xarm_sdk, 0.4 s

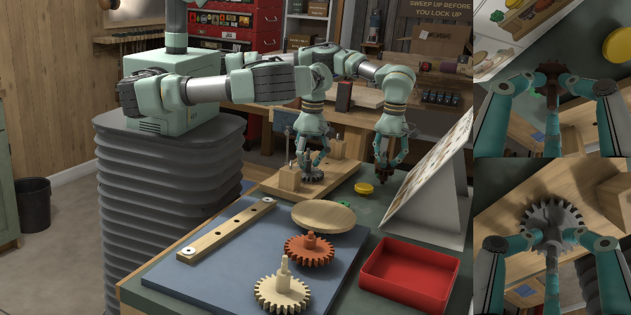R 428 48 79, 0 0 -100, -95 -31 0, 31, tips 0 -22 146, 20 12 147, -21 12 146. L 633 174 74, 0 0 -100, -20 -98 0, 19, tips 0 18 145, 15 -8 145, -16 -9 145. Base. Camera 732 -1208 565, -36 86 -35, 92 40 4
right.set_servo_cartesian([428.5, 48.1, 79.3, -179.9, -0.3, -71.7])
right.set_gripper_position(184)
right.move_thumb(0.0, -22.5, 146.5)
right.move_index(20.3, 11.9, 147.0)
right.move_middle(-21.0, 11.8, 146.4)
left.set_servo_cartesian([633.3, 174.3, 74.1, 179.9, -0.1, -11.8])
left.set_gripper_position(115)
left.move_thumb(0.0, 17.5, 145.4)
left.move_index(15.3, -8.1, 145.4)
left.move_middle(-15.9, -8.6, 145.5)
base.move(0.0, 0.0, 0.0)

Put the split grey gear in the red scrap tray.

right.set_servo_cartesian([428.6, 48.4, 79.2, -179.9, -0.3, -71.7])
right.set_gripper_position(32)
right.move_thumb(0.0, -1.7, 137.5)
right.move_index(-5.7, -3.5, 132.1)
right.move_middle(3.4, -1.9, 132.9)
left.set_servo_cartesian([633.2, 174.2, 74.1, 180.0, -0.1, -11.8])
left.set_gripper_position(23)
left.move_thumb(-1.0, -4.3, 132.6)
left.move_index(-3.7, 3.9, 133.5)
left.move_middle(9.1, 10.4, 125.5)
base.move(-0.2, 0.1, 0.0)
